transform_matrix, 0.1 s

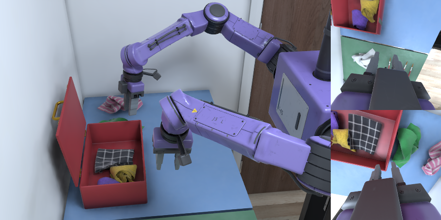R 621 -218 157, 14 6 -99, 43 -90 1, 32. L 513 146 221, 11 -19 -98, -99 -3 -11, 39. Base. Camera 560 856 890, -5 -82 -57, -100 7 -2
right matrix: 0.892 0.430 0.140 0.621 0.426 -0.903 0.061 -0.218 0.153 0.005 -0.988 0.157; gripper: 0.032
left matrix: 0.009 -0.994 0.111 0.513 -0.981 -0.030 -0.191 0.146 0.193 -0.107 -0.975 0.221; gripper: 0.039
base: 0.000 0.000 0.000

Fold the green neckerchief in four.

right matrix: 0.794 0.602 0.091 0.615 0.598 -0.799 0.061 -0.255 0.110 0.006 -0.994 0.141
left matrix: 0.009 -0.994 0.111 0.513 -0.981 -0.030 -0.191 0.146 0.193 -0.108 -0.975 0.221
